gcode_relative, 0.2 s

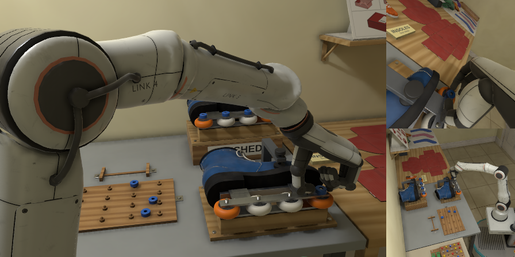R 548 -381 90, 0 0 -100, 35 -94 0, 12, tips 25 43 154, 24 91 157, 9 61 102, -14 58 91, -31 56 82. Base. Camera -110 -239 516, 90 20 -38, 19 -98 -5

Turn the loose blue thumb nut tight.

G91 G1 X0.0 Y0.0 Z0.0 A0.1 B-0.1 C7.1 S11.9
M100 (middle) 0.0 -0.2 2.3
M100 (ring) 0.1 0.0 1.3
M100 (little) 0.6 0.0 1.4
